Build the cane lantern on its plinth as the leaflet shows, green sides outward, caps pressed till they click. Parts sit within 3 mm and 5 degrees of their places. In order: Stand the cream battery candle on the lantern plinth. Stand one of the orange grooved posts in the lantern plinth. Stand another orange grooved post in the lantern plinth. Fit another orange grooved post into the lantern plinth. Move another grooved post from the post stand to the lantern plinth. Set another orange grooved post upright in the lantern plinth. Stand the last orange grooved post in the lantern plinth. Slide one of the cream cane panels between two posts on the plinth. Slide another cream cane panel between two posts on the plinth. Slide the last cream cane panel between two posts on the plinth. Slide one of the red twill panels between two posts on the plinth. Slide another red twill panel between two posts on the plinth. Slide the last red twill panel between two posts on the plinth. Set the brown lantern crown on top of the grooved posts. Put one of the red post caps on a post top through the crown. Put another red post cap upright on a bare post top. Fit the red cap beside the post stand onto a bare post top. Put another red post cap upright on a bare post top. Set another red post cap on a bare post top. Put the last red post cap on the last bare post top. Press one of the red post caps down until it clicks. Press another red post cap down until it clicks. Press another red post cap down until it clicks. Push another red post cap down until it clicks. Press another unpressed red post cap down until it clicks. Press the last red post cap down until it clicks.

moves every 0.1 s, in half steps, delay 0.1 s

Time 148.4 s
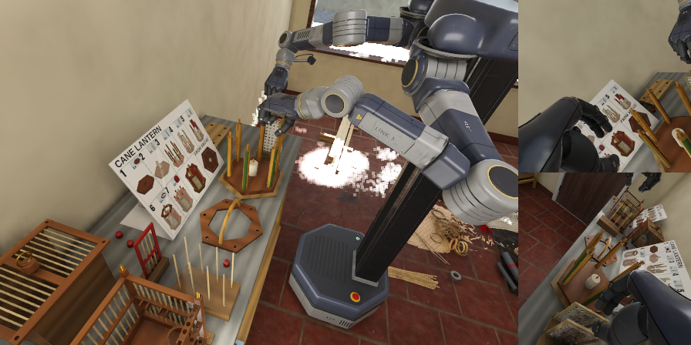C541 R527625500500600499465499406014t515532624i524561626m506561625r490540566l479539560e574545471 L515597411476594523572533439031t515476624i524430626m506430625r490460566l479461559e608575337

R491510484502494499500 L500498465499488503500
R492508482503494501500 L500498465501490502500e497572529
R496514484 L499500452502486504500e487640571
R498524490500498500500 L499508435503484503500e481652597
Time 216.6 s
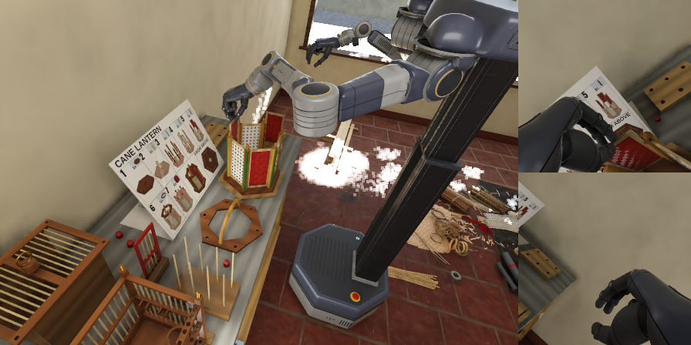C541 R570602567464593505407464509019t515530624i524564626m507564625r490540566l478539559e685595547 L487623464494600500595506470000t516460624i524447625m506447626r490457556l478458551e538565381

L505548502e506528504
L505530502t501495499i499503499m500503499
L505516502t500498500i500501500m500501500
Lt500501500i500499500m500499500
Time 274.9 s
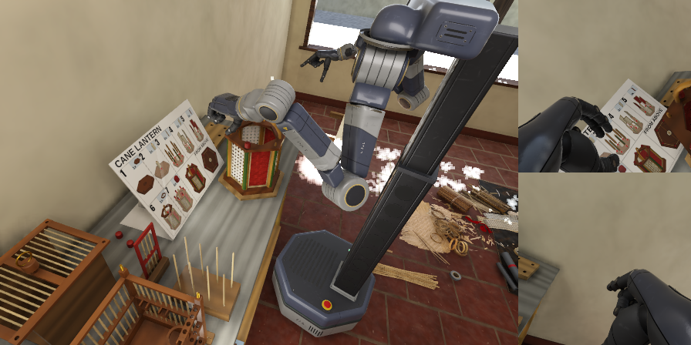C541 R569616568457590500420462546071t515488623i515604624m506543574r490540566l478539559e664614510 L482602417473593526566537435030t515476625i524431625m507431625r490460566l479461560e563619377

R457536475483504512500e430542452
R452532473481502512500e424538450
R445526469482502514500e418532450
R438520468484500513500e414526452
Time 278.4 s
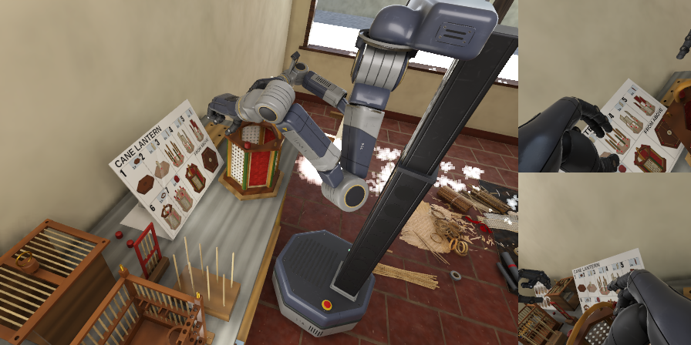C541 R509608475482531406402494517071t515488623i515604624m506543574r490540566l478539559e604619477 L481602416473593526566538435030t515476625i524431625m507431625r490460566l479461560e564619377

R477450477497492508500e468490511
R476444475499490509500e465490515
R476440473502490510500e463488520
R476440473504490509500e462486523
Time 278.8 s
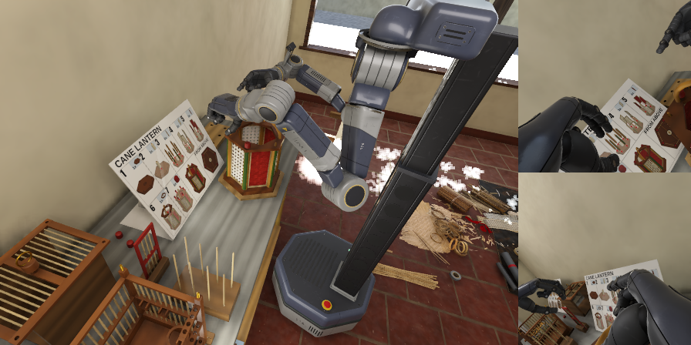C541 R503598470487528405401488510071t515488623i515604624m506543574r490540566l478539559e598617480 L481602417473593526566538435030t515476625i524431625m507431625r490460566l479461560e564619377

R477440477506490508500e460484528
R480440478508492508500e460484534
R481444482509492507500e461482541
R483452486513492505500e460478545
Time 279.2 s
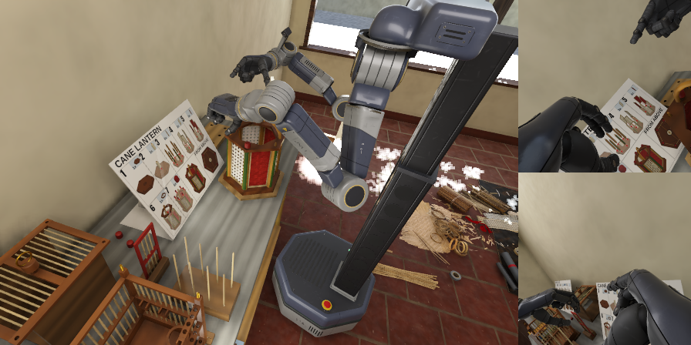C541 R497584463493533406402481501071t515488623i515604624m506543574r490540566l478539559e587613488 L481602417473593526566538435030t515476625i524431625m507431625r490460566l479461560e564619377

R485460489517492504500e463476551
R486470493519494503500e467476555
R487480499520496500500e472474557
R489490505521498498500e476472560
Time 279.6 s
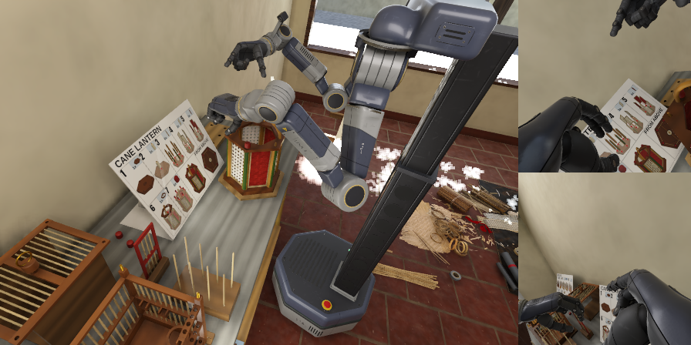C541 R493577461497545411402479493071t515488623i515604624m506543574r490540566l478539559e579608500 L481602417473593526566538435030t515476625i524431625m507431625r490460566l479461560e564619377

R489500511524500496500e480472561
R490512517524502494500e485472561
R490518524524502494500e489472561
R493524529523504492500e492472558
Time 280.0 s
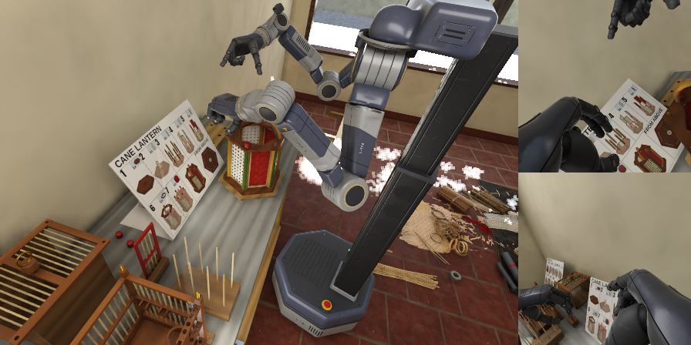C541 R490578465499560420402485490071t515488623i515604624m506543574r490540566l478539559e576602513 L481602417473593526566538435030t515476625i524431625m507431625r490460566l479461560e564619377

R494528533522504491500e497472554
R496530536522506491500e500474550
R499532538520506491500e502476545
R500530535516506491500e504480540
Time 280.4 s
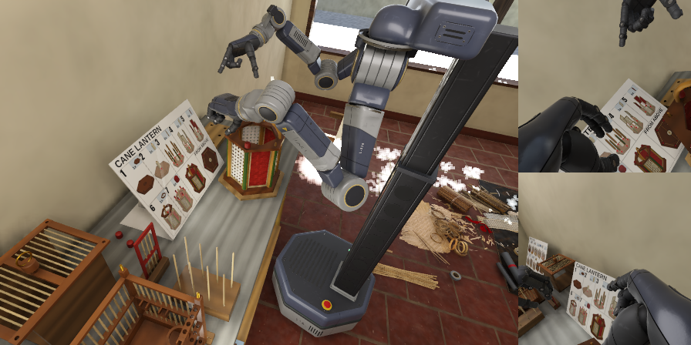C541 R488584471501571430401492491071t515488623i515604624m506543574r490540566l478539559e576597522 L481602417473593526566538435030t515476625i524431625m507431625r490460566l479461560e564619377

R501524532512506493500e503482533
R501520528511504495500e504484524
R502516521509502496500e503488518
R504510514506502498500e500492511
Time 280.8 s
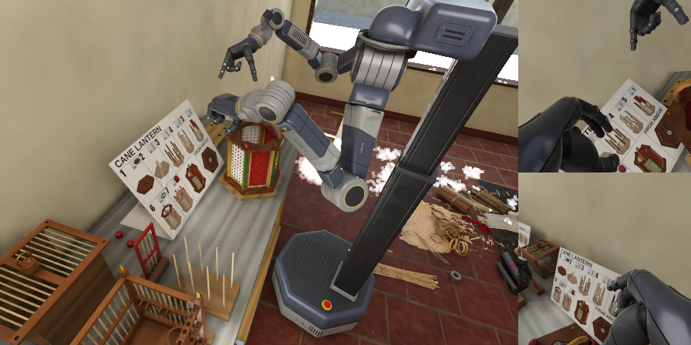C541 R487591479502579439400499495071t515488623i515604624m506543574r490540566l478539559e577593530 L481602417473593526566538435030t515476625i524431625m507431625r490460566l479461560e564619377

R503504507
hold
hold
hold
R504516494t500505501i500498500
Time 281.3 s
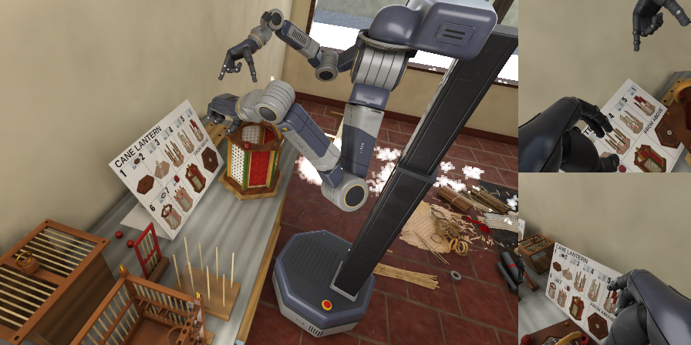C541 R487593481503580440400500495071t515488623i515604624m506543574r490540566l478539559e577593531 L481602417473593526566538435030t515476625i524431625m507431625r490460566l479461560e564619377

R505536487502500499500t500516502i499490501
R505554481t500517502i499488501
R504564479500500500500t500514501i500490500
R504564479t500511500i500491500
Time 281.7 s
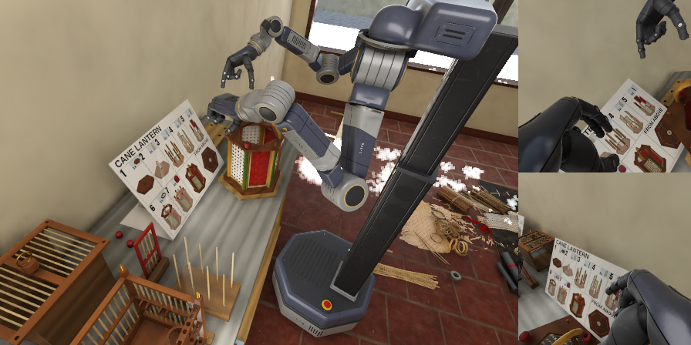C541 R488602477503580440400500495050t515503625i515592626m506543574r490540566l478539559e580598528 L481602417473593526566537435030t515476625i524431625m507431625r490460566l479461560e564619377

R505554481t500510500i500490500
R505540487t500510500i500490500
R505526491t500509500i500491500
R503512497t500508500i500489500
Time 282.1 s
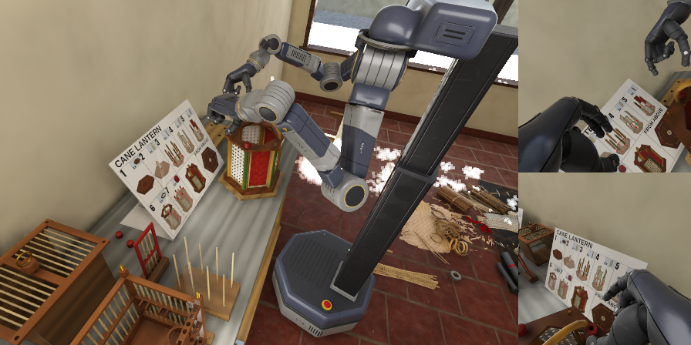C541 R488612474503580440400500495034t515514625i515581626m506543574r490540566l478539559e582602526 L481602417473593526566537435030t515476625i524431625m507431625r490460566l479461560e564619377

Rt500503499i500494499
Rt500503499i500495499
Ri500496499
Rt501505499i501492499m500500498r500501498l501500498
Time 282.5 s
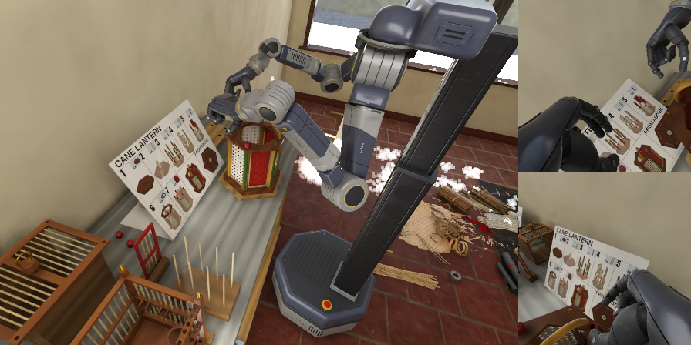C541 R488614473503580440400500495021t515522624i515571625m506543574r490540566l478539559e583603525 L481602417473593526566538435030t515476625i524431625m507431625r490460566l479461560e564619377

Rt500500501i500499500m500501500r500501500l501500500
R504502498t500504500i500497500m500500499r500500499l500500499
R502518495t500500501i500501500m500500501r500500501l500500501
R502536490i500502500m500500501
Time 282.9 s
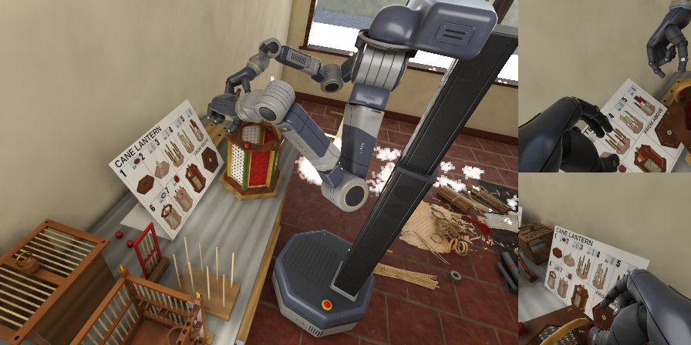C541 R488615473503580440400500495016t515525624i515568625m506543573r490540565l479539559e583603525 L481602417473593526566538435030t515476625i524431625m507431625r490460566l479461560e564619377

R503542488r500500501
R503538488t500499500e508510494
R503534488e507506497
R503528492
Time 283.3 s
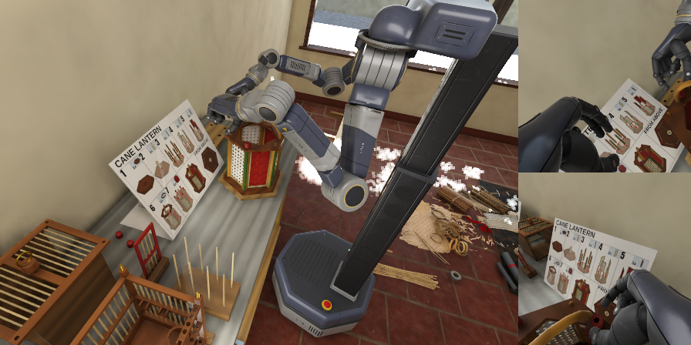C541 R488623470503580440400500495019t515523625i515570625m506543574r490540566l479539559e585605523 L481602416473593526566538435030t515476625i524431625m507431625r490460566l479461560e564619377

R503522492
R504516494
hold
hold
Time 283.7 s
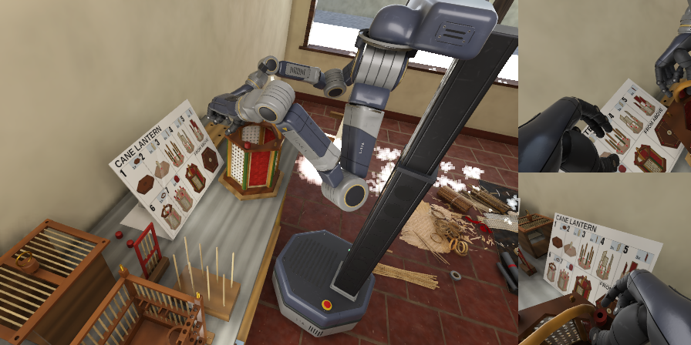C541 R488628469503580440400500495019t515523625i515570625m506543574r490540566l479539559e586607522 L481602417473593526566538435030t515476625i524431625m507431625r490460566l479461560e564619377

Rt500502500i500501501
Rt500506500i500497501
Rt500506500
Rt500506500i500494500
Rt500505500i500493500
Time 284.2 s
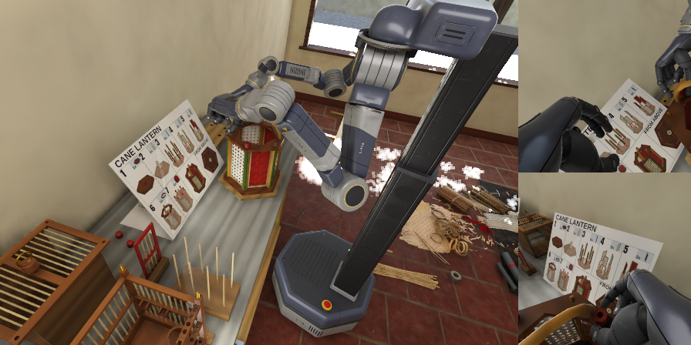C541 R488628469503580440400500495012t515528625i516568626m506543574r490540566l479539559e586607522 L481602417473593526566538435030t515476625i524431625m507431625r490460566l479461560e564619377

Rt500505500i500493500
Rt500505500i500493500
Rt500503499i500496499
Rt500507497i501492497m500500498r500500498l500500498
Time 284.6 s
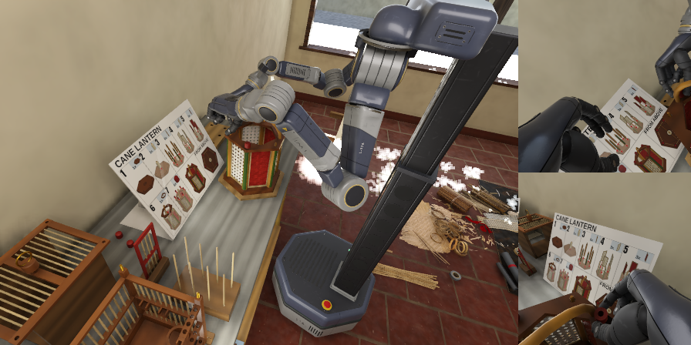C541 R488628469503580440400500495007t515532625i515563627m506543574r490540566l479539559e586607522 L481602417473593526566538435030t515476625i524431625m507431625r490460566l479461560e564619377

Rm500500497r500500497
Rt500510498i501491498m500500497r500500497l501500497
Rt500509498i501492498m500500497r500500497
Rm500500497r500500497l501500498
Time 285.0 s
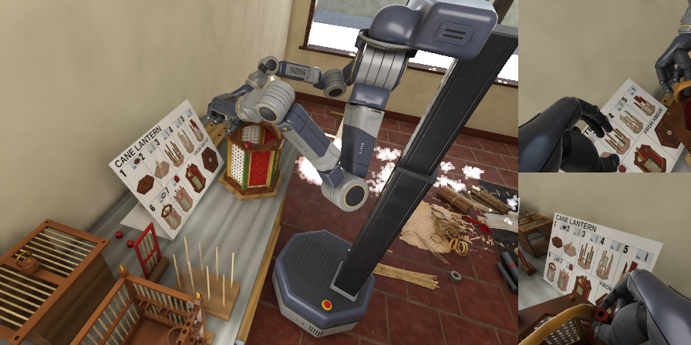C541 R488628469503580440400500495006t515532625i515561626m506544571r490540563l479539557e586607522 L481602417473593526566538435030t515476625i524431625m507431625r490460566l479461560e564619377

Rm500500497r500500497l500500498
hold
Rm500500497r500501498l500501498
R503490503
R503474507
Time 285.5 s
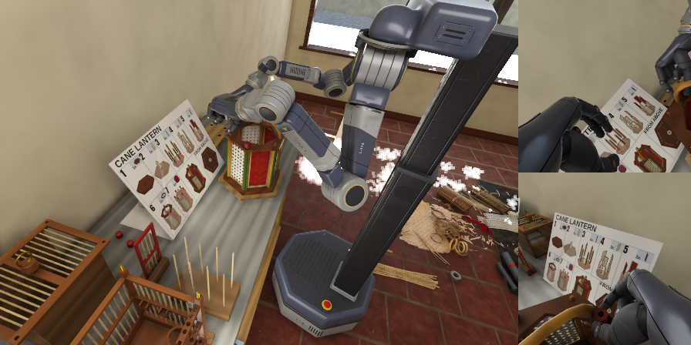C541 R488628469503580440400501495006t515532625i515561626m507544567r490541559l479540554e586606522 L481602417473593526566538435030t515476625i524431625m507431625r490460566l479461560e564619377

R502460514r499501499
R502452519
R508458540507496501500
R514468570518492501500
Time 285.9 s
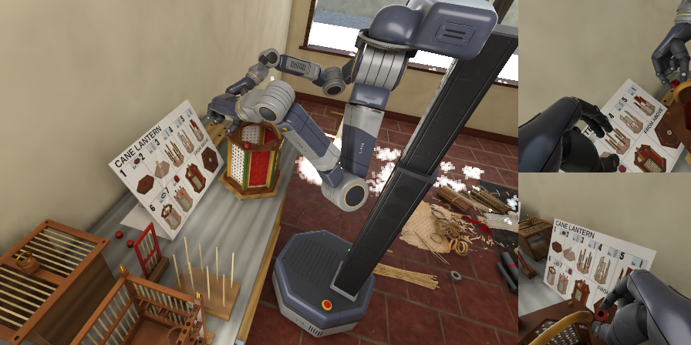C541 R488619472503580441400500495006t515532625i515561626m507544566r490541558l479541553e584604525 L481602417473593526566538435030t515476625i524431625m507431625r490460566l479461560e564619377

R518480592531486502500
R520492602544480505500
R520512594551478507500e505474543
R519530575552476510500
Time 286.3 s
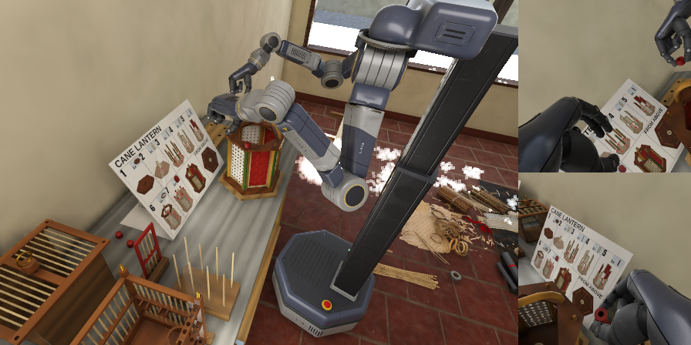C541 R491617493506593464401500484006t515532625i515561626m507544566r490541558l479541553e585598534 L481602417473593526566538435030t515476625i524431625m507431625r490460566l479461560e564619377

R516546552553476512500
R512558534554476514500
R511564521554476519500
R511568511552476521500
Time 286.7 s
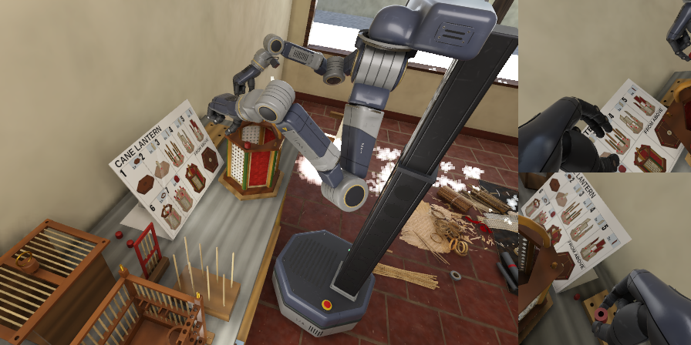C541 R493627505501600500405500468006t515532625i515561626m507544566r490541558l479541553e588599536 L481602417473593526566538435030t515476625i524431625m507431625r490460566l479461560e564619376

R510572504551476522500
R509576501548476525500e542534486
R508582499547476528500e550538481
R509590496547476530500e554544468
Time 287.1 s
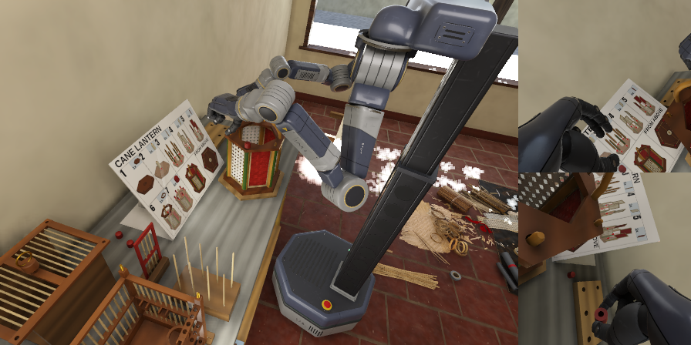C541 R494644508477589539414500449006t515532625i515561626m507544566r490541558l479541553e599608533 L481602417473593526566537435030t515476625i524431625m507431625r490460566l479461560e564619377

R508600494543478530500e556548457
R507608497537480530500
R506604498530484524500e546546424
R506592498520488517500e529534425
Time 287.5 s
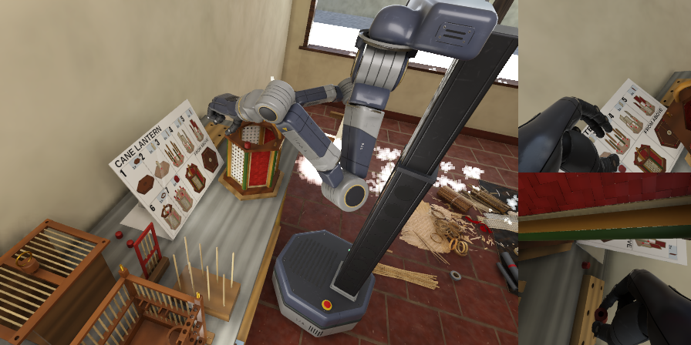C541 R494663508455569556422500438006t515532625i515561626m507544566r490541558l479541553e608616525 L481602417473593526566537435030t515476625i524431625m507431625r490460566l479461560e564619377

R506574499511492511500
R507552501
R505528502
R503510503
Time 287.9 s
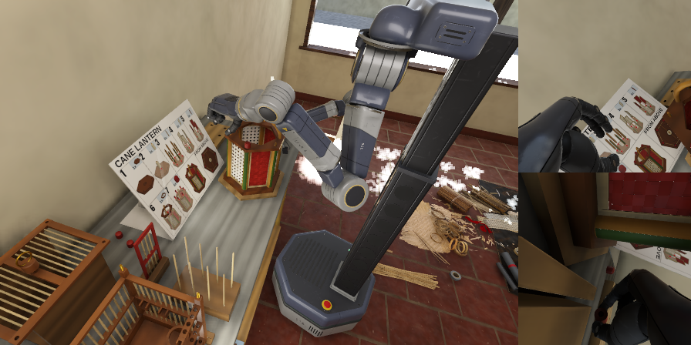C541 R495680507446559560426500433006t515532625i515561626m507544566r490541558l479541553e612622512 L481602416473593526566537435030t515476625i524431625m507431625r490460566l479461560e564619377

hold
hold
hold
R503504501
R503508501
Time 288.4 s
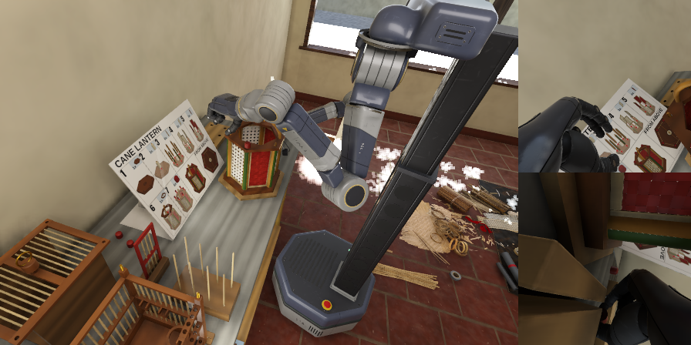C541 R495680508446559560426500433006t515532625i515561626m507544566r490541558l479541553e612622512 L481602417473593526566538435030t515476625i524431625m507431625r490460566l479461560e564619377

R502510499
R503508501
R503504501
hold
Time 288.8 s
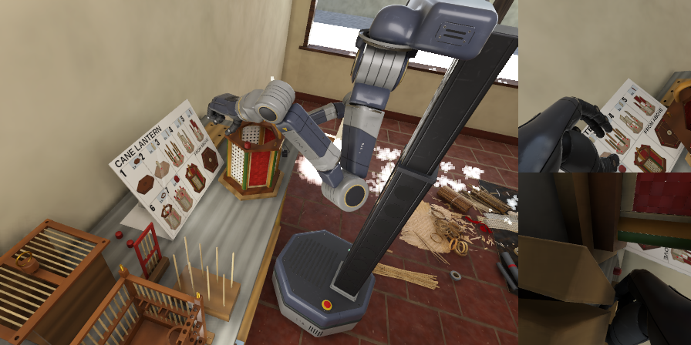C541 R495683508446559560426500433006t515532625i515561626m507544566r490541558l479541553e611622511 L481602417473593526566538435030t515476625i524431625m507431625r490460566l479461560e564619377

hold
Rt501507498i501494498
Rt500502500i500498500
Rt500499500i500501500
Rt500498500i500502500
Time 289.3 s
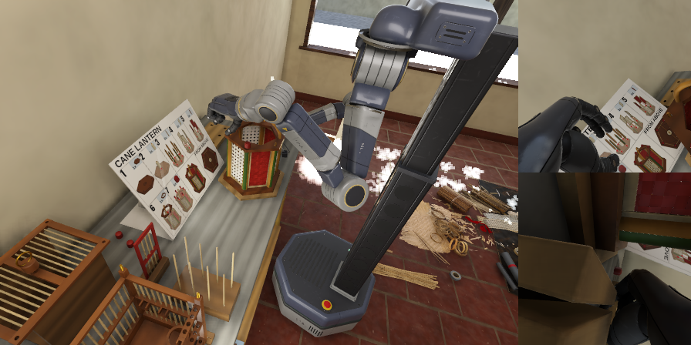C541 R495683508446559560426500433006t515532625i515562626m507544566r490541558l479541553e611622510 L481602417473593526566538435030t515476625i524431625m507431625r490460566l479461560e564619377

Rt500497500i500503500
Rt500496500i499504500
Rt500493500i499508500m500499503r500499503l500499502
Ri500506499m500498504r500499504l501498503
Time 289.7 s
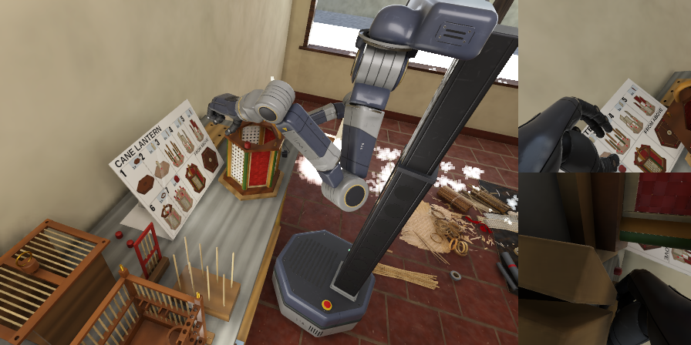C541 R495683508446559560426500433013t514527625i515566626m507544566r490541558l479540553e611622510 L481602417473593526566537435030t515476625i524431625m507431625r490460566l479461560e564619377

Rm500498504r500500504l501498503
Rm500500502r500501503l501499503
Rt501500500m500502504r500500502l500500502
Ri500499500r500500502
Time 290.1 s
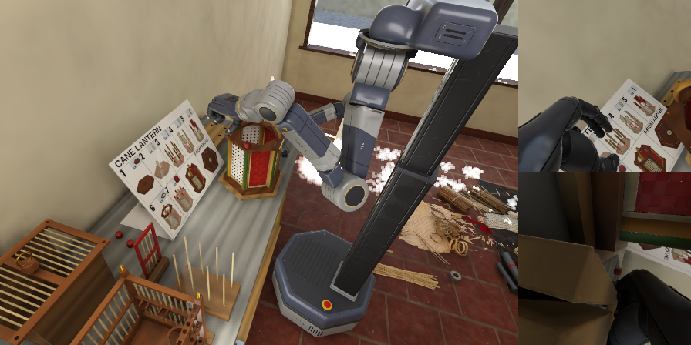C541 R495683508446559560426500433019t514523625i515571625m507542570r490541563l479538557e611622510 L481602417473593526566538435030t515476625i524431625m507431625r490460566l479461560e564619377

Ri500499500m500500502r500500502l500500501
Rm500500501r500500502l500500501
hold
R502496499l500501501
R508478494
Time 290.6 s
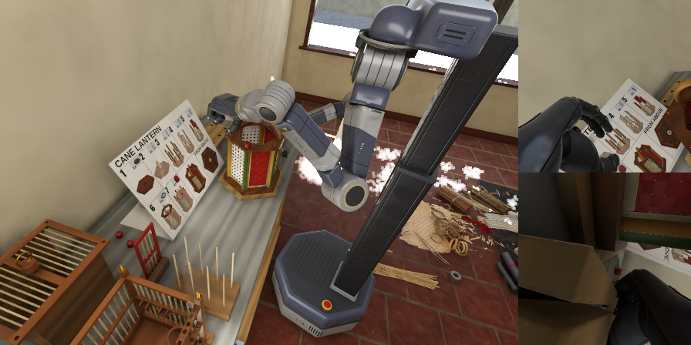C541 R495683508446559560426500433019t515523625i515570625m507543574r490541566l478538559e611622511 L481602417473593526566538435030t515476625i524431625m507431625r490460566l479461560e564619377

R517456488
R527436493497504499500
R538418503495506498500
R548406521492508497500
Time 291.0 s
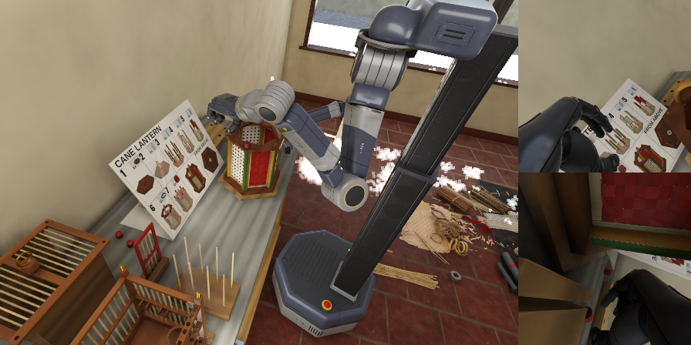C541 R499672506447560560425500434019t515523625i515570625m507543574r490541566l478539560e620623512 L481602417473593526566538435030t515476625i524431625m507431625r490460566l479461560e564619377

R552398536487512495500e556506494
R556394546482516494500e545504488
R557392547481520495500e534502483
R555392548478524494500e518500490
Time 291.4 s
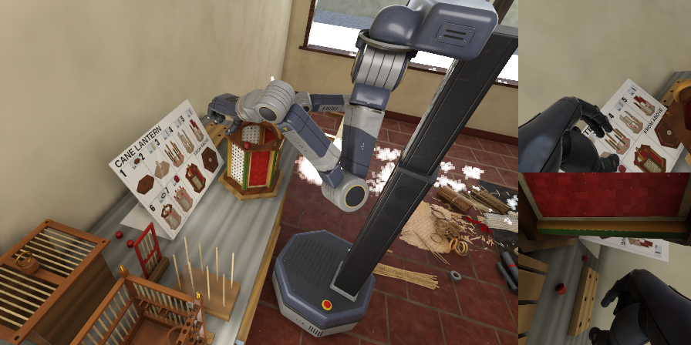C541 R510650514454568557419495442019t515523625i515570625m507543574r490541566l478539560e630624509 L481602417473593526566538435030t515476625i524431625m507431625r490460566l479461560e564619377

R557392547474526496500e503498507
R558392549471530497500
R558394554467534499500
R559396553463534500500
